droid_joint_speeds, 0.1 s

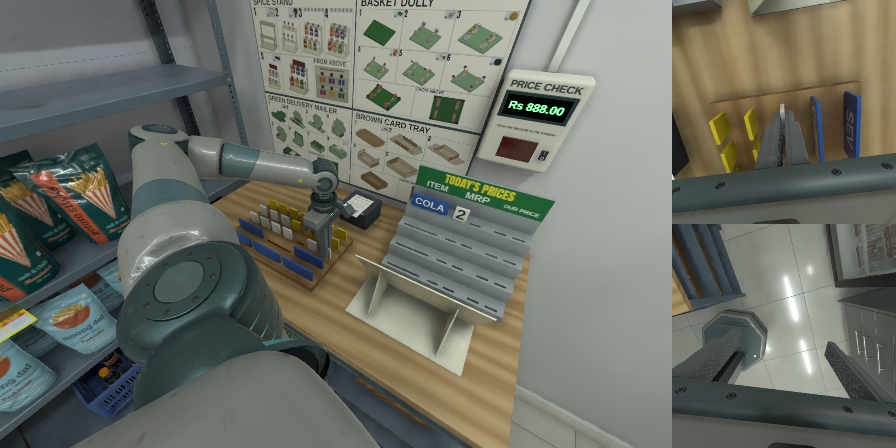R joints -15 130 20 118 -55 74 -145, 457 -391 351, 0 0 -100, 0 -100 0, 128. L joints 98 95 -116 118 -99 75 -41, 375 564 49, 0 0 -100, -91 -41 0, 5. Torso joints 764. Base. Head 57 41. Camera 99 72 638, 41 64 -65, 84 -54 0

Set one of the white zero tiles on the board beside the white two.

[0.00, 0.00, 0.00, 0.00, 0.00, 0.00, 0.00, 0.00, 0.09, 0.06, 0.18, 0.06, 0.10, 0.25, -0.03, 1.00, 0.000, 0.000, 0.000, 0.00, 0.00, 0.00]
